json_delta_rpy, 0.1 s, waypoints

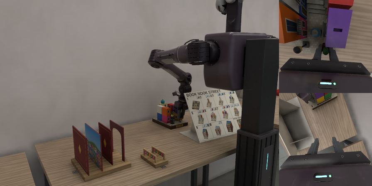R 431 -298 302, 11 29 -95, 94 -35 0, 42. L 451 -21 60, 21 -1 -98, -2 -100 0, 21. Base. Camera -694 1031 532, 83 -52 -19, -54 -84 -2

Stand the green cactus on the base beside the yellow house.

{"right": {"position": {"x": 0.3, "y": -0.3, "z": -0.2}, "rotation": {"roll": -0.4, "pitch": 0.2, "yaw": -0.7}}, "left": {"position": {"x": 0.2, "y": 0.4, "z": -1.6}, "grip": 0.00}, "base": {"forward": -0.2, "left": 0.0, "turn_left": 0.0}}
